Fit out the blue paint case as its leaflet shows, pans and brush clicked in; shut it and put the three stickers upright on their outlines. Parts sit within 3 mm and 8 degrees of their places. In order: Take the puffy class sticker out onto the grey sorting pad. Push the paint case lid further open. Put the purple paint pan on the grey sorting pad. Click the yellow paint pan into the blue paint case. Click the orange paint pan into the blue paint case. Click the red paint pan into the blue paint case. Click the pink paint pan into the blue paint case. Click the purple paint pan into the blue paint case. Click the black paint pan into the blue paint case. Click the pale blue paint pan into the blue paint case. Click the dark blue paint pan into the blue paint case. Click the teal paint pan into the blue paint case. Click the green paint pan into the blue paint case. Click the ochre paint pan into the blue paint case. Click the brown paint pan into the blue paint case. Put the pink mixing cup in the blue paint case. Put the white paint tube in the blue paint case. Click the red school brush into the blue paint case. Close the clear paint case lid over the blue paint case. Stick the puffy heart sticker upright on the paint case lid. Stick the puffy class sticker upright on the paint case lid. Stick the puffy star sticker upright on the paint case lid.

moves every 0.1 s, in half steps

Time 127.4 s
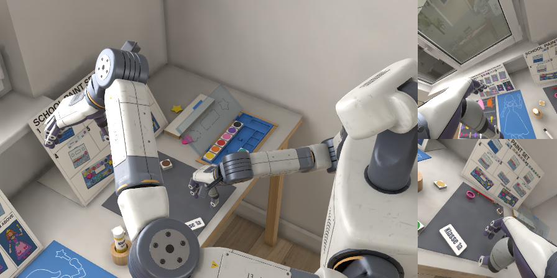C544 R488818513500600500430500571042t515518624i524576626m506576626r490540566l479540559e583788530 L433703456500600500598500480096t515512623i521394624m504394625r487393622l472396602e478689377

R443500408500512500500
R441500408500512500500e412530427
R441500408498512500500e417520428
R444502410498510500500
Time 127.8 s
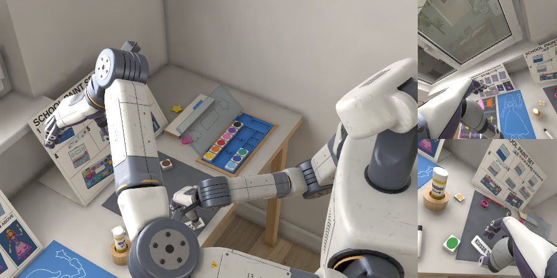C544 R476818494500600500437500577042t515518624i524576626m506576626r490540566l479540559e564795514 L433703456500600500598500480096t515512623i521394624m504394625r487393622l472396602e478688377

R446504413500510500500
R456514432500508500500e445502444
R475530458500506500500e470498476
R490532482
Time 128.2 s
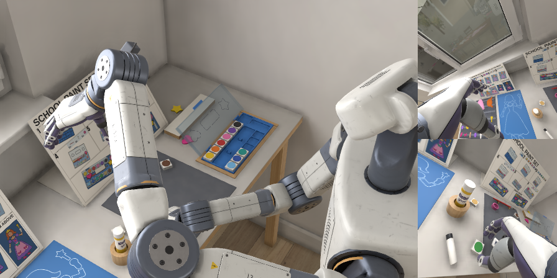C544 R468822481501600500441500581042t515518624i524576626m506576626r490540566l479540559e552796502 L433703455500600500598500480096t515512623i521394624m504394625r487393622l472396602e478689377

R497518495
hold
hold
hold
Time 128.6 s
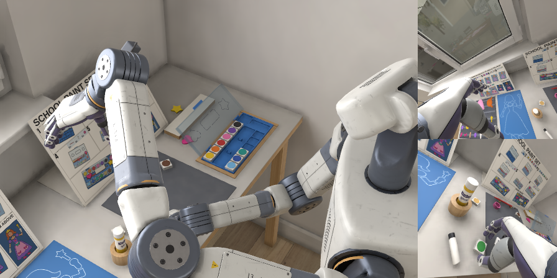C544 R468823481500600500441500581042t515518624i524576626m506576626r490540566l479540559e553796502 L433703456500600500598500480096t515512623i521394624m504394625r487393622l472396602e478689377

R498512500500498500500
R496522501500496500500
R498526500
R498524500
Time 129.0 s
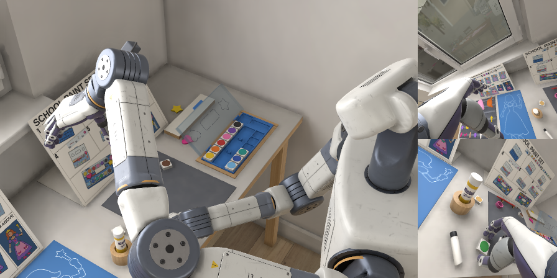C544 R467827481500600500440500580042t515518624i524576626m506576626r490540566l479540559e553796502 L433703456500600500598500480096t515512623i521394624m504394625r487393622l472396602e478689377

R500516500
hold
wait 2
Rt500504500i500494500m500494500
hold
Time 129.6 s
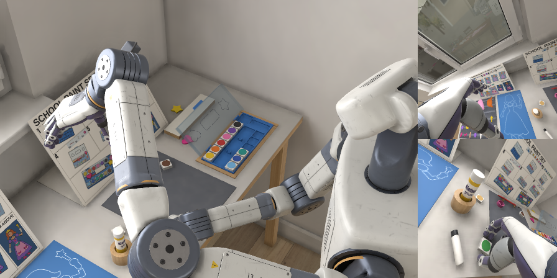C544 R467829481500600500440500580040t515519624i524574626m506574626r490540566l479540559e554796502 L433703456500600500598500480096t515512623i521394624m504394625r487393622l472396602e478689377

Rt500504500i500494500m500494500
Rt500504500i500494500m500494500
Ri500494500m500494500
Rt500504500i500494500m500494500
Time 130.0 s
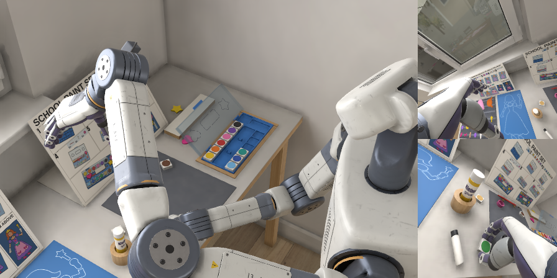C544 R467829481500600500440500580028t515523624i524566626m506566626r490540566l479540559e554796502 L433703456500600500598500480096t515512623i521394624m504394625r487393622l472396602e478689377

Rt500503499i499497499m500498499
Rt501511498i499495498m500496498r500501498l500500499
Rt501519495i498492497m500493496r500500497l500500497
Rt502521494i499491497m500491496r500500497
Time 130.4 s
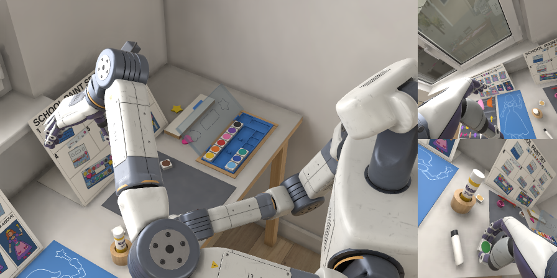C544 R467829481500600500440500580025t515524624i524565625m506565625r490540564l479540558e554796502 L433703456500600500598500480096t515512623i521394624m504394625r487393622l472396602e478689377

R500492502i499490497m499491496r500500497l501500498
R503476503i499489497r500500497l501501498
R511468520502496500500m499490497r500500497l501501498
R527470547502494502500r500500497l500500498
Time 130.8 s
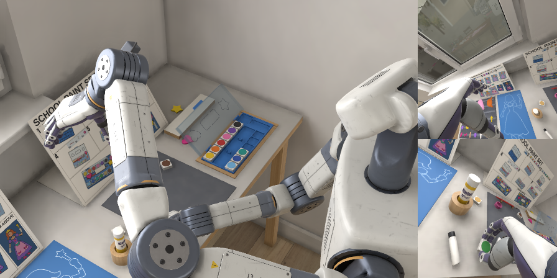C544 R468825483500600501439500579024t515525624i524565625m506565625r490540561l479540555e554796503 L433703456500600500598500480096t515512623i521394624m504394625r487393622l472396602e478689377

R540480571502492502500r500500497l500500498e545490568
R547488584504490499500e558484579
R550496589504490499500r500501498l500501498e566478578
R551498591504490501500
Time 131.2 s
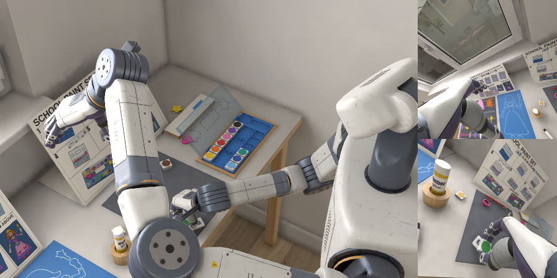C544 R478822500500600503434498575024t515525624i524565625m506565625r491540558l479541553e566793519 L433703456500600500598500480096t515512623i521394624m504394625r487393622l472396602e478689377

R551498593504490501500
R551498593504490499500r499501499l500501499
R551498591504490499500
R551498591504492501500e575436572
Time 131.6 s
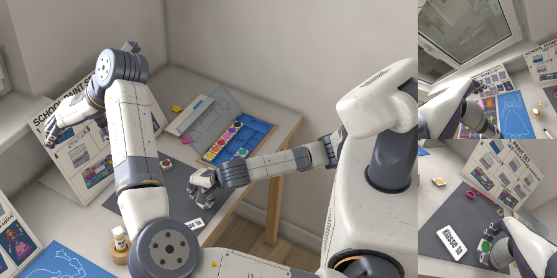C544 R489821519499600506428495569024t515525624i524565625m506565625r490541557l478542551e583784534 L433703456500600500598500480096t515512623i521394624m504394625r487393622l472396602e478689377

R551498593504492501500t501520495r500502499
R551498595504490501500
R551498591502490502500
R551498591502492502500
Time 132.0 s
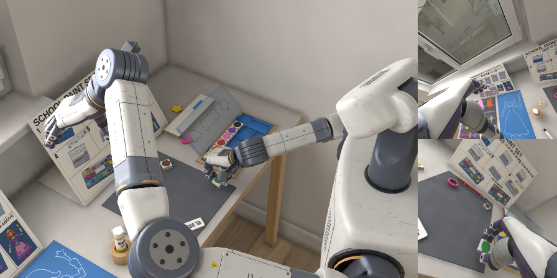C544 R500821539498600509424493564024t515525624i524564625m506565625r490543556l478542551e599767548 L433703456500600500598500480096t515512623i521394624m504394625r487393622l472396602e478689377

R551498591504492501500
R553498593504490501500
R553498591504490501500
R550498589504490501500
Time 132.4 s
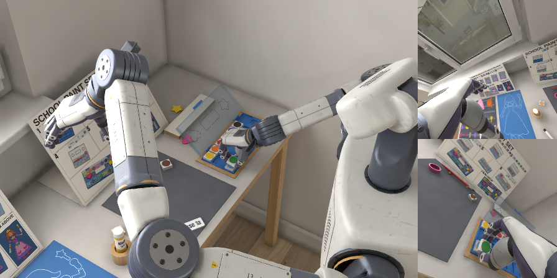C544 R511820559496599511419490558024t515525624i524564625m506565625r490543556l478542551e610746555 L433703456500600500598500480096t515512623i521394624m504394625r487393622l472396602e478689377

R548500588504490501500e548460494
R547502584504492501500e554498476
R542508569504494501500e543512474
R528518545e521510485
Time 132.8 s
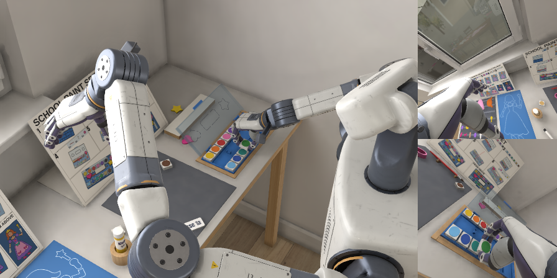C544 R520821576494599513416488553024t515525624i524564625m506565625r490543556l478542551e619742552 L433703456500600500598500480096t515512623i521394624m504394625r487393622l472396602e478689377

R514520526502498500500e505508495
Re502506498
hold
hold
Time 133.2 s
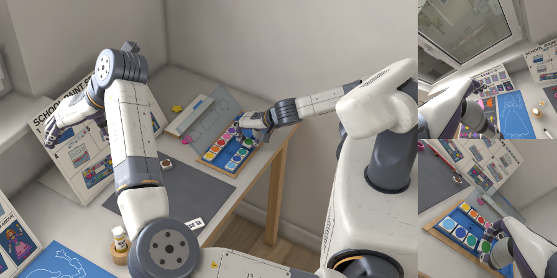C544 R522823580494599514415488552024t515525624i524564625m506565625r490543556l478542551e620743552 L433703456500600500598500480096t515512623i521394624m504394625r487393622l472396602e478689377

R502500500
R500504500498502500500
R498510500498504500500t503521494i498490497
R496514501498504500500
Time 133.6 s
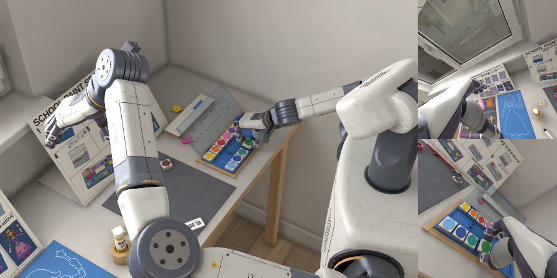C544 R522824579494599513416488553024t515525624i524564625m506565625r490543556l478542551e620743551 L433703456500600500598500480096t515512623i521394624m504394625r487393622l472396602e478689377

R498514500
R500512500
R502506498
hold
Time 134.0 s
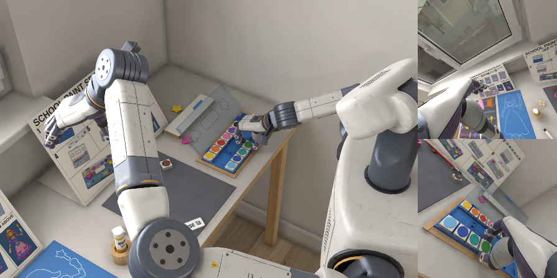C544 R522827579494599513417488554024t516525624i523565625m506564625r490543556l478542551e619745551 L433703456500600500598500480096t515512623i521394624m504394625r487393622l472396602e478689377

R501502496
hold
R502500498
hold
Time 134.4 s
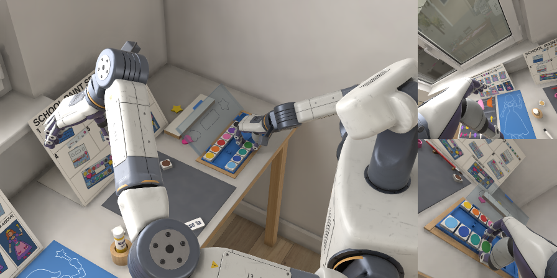C544 R522827579494599513416488554024t515525624i523565625m506565626r490543556l478542551e620745551 L433703456500600500598500480096t515512623i521394624m504394625r487393622l472396602e478689377

hold
Rt502515496i499492498m500493497
Rt501505499i500497499m500497499
Rt500499500i500501500m500501500
Rt500497500i500503500m500503500
Rt500495500i500505500m500504500
